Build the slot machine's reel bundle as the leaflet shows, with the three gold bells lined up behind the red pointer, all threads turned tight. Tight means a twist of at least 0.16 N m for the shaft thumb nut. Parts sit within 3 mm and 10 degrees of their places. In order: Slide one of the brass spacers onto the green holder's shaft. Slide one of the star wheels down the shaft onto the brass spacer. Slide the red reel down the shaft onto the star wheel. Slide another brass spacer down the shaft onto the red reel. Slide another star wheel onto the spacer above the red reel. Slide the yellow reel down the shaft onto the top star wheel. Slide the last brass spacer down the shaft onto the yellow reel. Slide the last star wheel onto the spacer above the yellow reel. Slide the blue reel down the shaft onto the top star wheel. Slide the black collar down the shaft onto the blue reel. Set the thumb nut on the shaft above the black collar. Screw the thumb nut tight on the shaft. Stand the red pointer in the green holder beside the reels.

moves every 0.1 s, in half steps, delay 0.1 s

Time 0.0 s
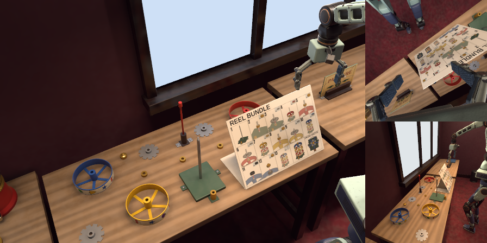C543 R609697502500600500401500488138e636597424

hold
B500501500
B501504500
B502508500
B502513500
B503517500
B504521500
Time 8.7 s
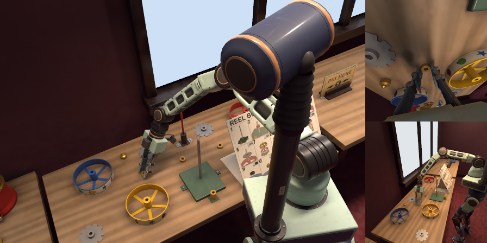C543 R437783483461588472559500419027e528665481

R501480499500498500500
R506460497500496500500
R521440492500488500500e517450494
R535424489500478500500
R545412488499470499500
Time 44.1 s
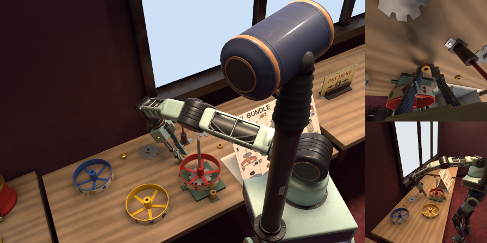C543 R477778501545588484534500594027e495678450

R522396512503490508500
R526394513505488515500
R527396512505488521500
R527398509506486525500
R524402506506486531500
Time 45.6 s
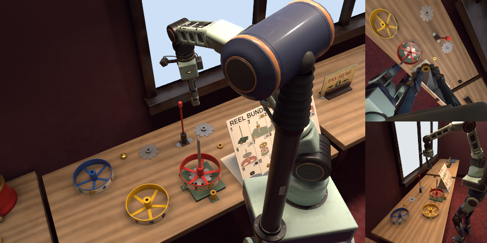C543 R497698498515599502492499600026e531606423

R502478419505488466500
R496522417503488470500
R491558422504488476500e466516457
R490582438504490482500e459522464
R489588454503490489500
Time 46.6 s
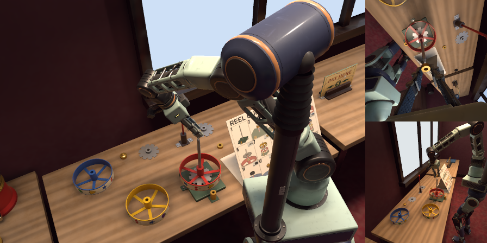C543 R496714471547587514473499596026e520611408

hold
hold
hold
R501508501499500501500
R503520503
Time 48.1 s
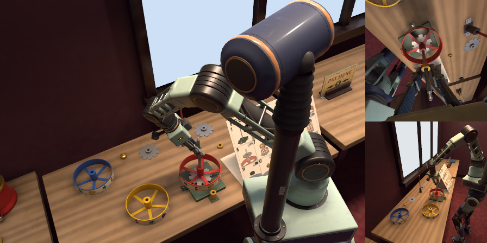C543 R496743471547588513473500596026e507622411

R500572500
R500558500
R500540500
R501528499
R501514499
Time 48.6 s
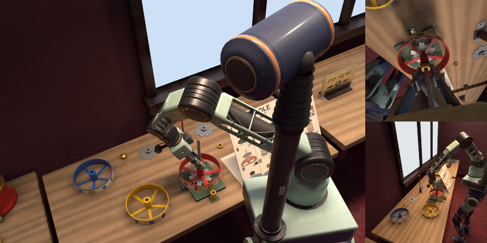C543 R496760471546588513473500596026e500632413

hold
R500502500
hold
R500502500500500500516
hold
hold
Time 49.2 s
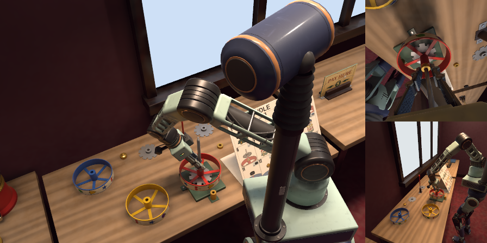C543 R496761471546588513473500596033e499634414

hold
R500496500500500500516
R493482499
R482470496500498500500
R466476498500494500500
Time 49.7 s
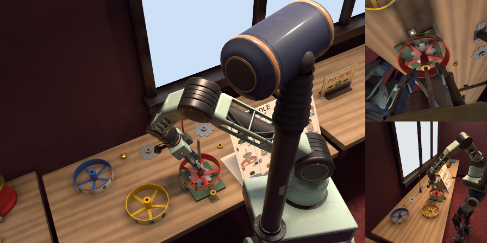C543 R495758470546588513473500596059e499633413

R449490504500490500500
R428502515500484500500
R411508524500480500500
R406510532500474500500
R408512536500468500500
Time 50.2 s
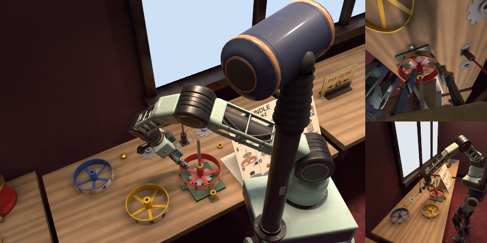C543 R477757474543588519460500591059e496638413

R415512543500466500500
R423512549501464501500
R429514554501464501500
R432516560501464501500
R437522567501466501500
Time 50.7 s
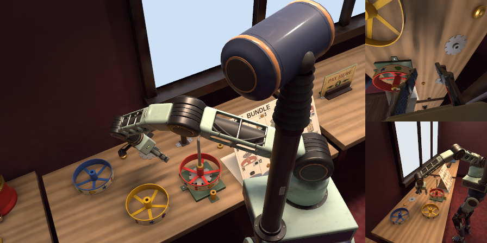C543 R455761487536587532432501574059e490651419

R438526574501466501500
R440532575500470503500
R442538572500474503500
R459538558501480501500
R476532537501488501500
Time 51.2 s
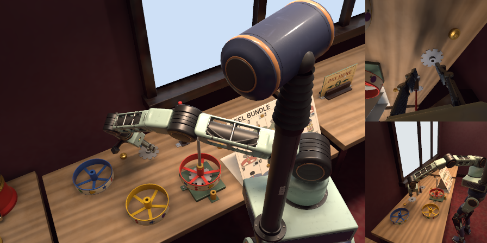C543 R439769506526588541415501553059e488670432

R488518522501492501500
R493508513
R496502504
hold
hold
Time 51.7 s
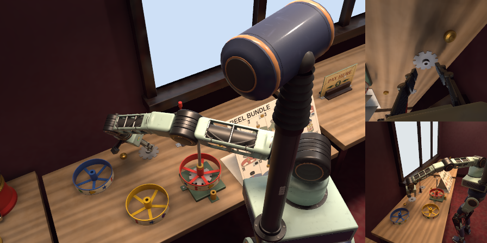C543 R436773510524587542413500548059e489679437

hold
R502512507
R505524513499500501500
R509534517
R506534517500500503492
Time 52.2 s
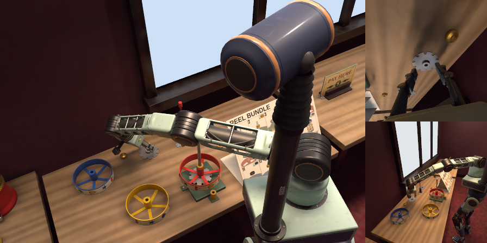C543 R437776512523588542413500549059e489681438

R507532515
R506524511500500500500
R503512506
R501504501
hold
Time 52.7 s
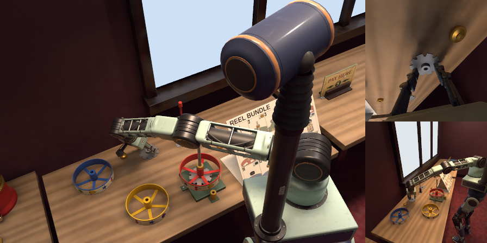C543 R439782515523588542413500549051e490687441

R500500500500500500460
R499500501500500500460
R500500500500500500460
R500500500500500500461
hold
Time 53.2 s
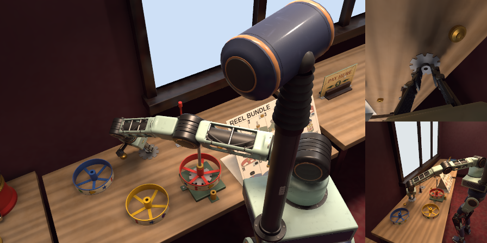C543 R439782515523588542413500549028e490687441

hold
R500490500
R501472499500502500500
R510452493500506500500
R526436481500512500500
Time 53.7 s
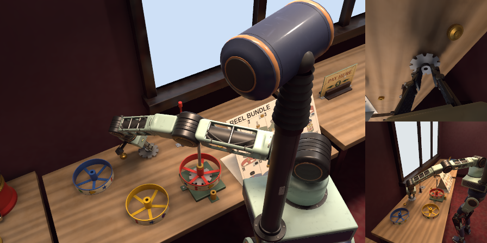C543 R439779515523588542413500550027e490684441

R539424471500516500500
R544416468499520499500
R546412466497526500500
R546410466497530500500
R544410465497532500500
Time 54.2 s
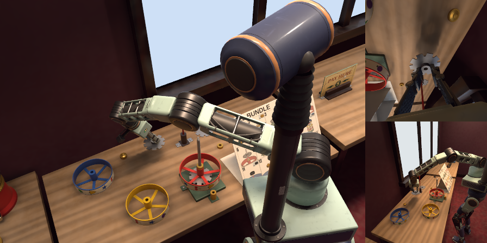C543 R450757507529589536424499565027e491659433

R543412466497534500500
R542414468497536500500
R542416468497536500500
R543420466499536499500
R547424462500536497500
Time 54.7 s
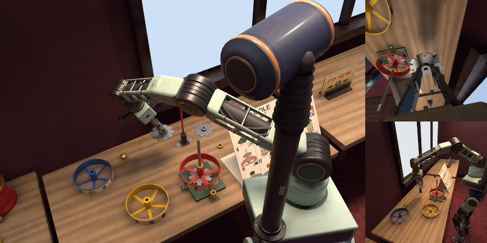C543 R461734497537590523448499585027e497641428

R551428458501536496500
R558432453501534496500
R568440449500532494500
R575452444500530494500
R578466441500528494500
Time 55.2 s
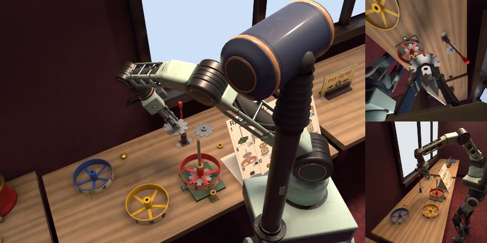C543 R478716485545589511478499597027e506626421

R578480441500524497500
R568494452500518497500
R547506468500512497500
R526510481499508499500
R512506490499504499500
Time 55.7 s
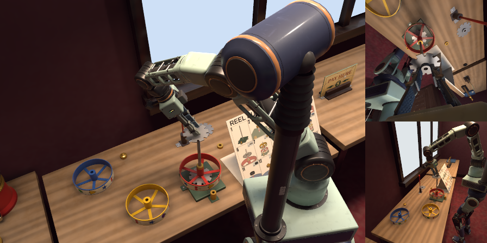C543 R495713472548588503495499600027e517614414

R506502497
hold
hold
hold
R501508499
R501518499
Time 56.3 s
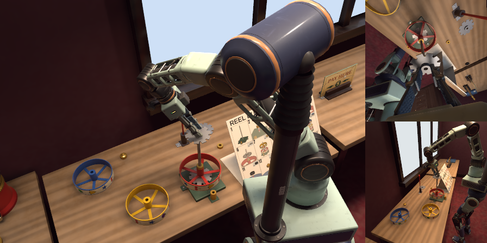C543 R496714471548588502496500600027e518613413

R499526499
R499528499501502501500
R500530500e484512496
R500532500
R500544500
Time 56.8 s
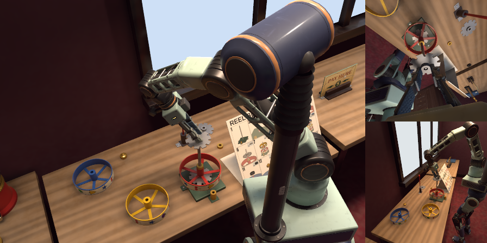C543 R496721471548588502497499600027e515616413

R500560500
R500572500
R500578500
R500584500
R500580500
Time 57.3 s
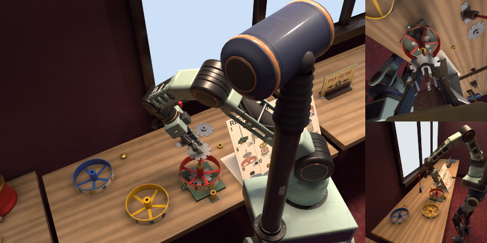C543 R496738471548588502497499600027e507623415

R500566500
R500550500
R499536499
R499526499
R500514500
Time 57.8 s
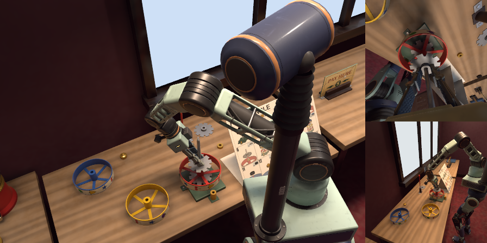C543 R496755471548588502497499600027e500633418

hold
hold
hold
R500500500499500499515
hold
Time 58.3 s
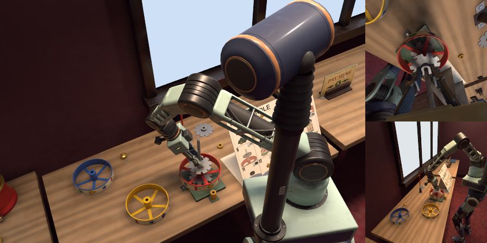C543 R496757471547588502497499600027e499633418

hold
hold
R496490499500500500518
R487474499
R473470496500496503500
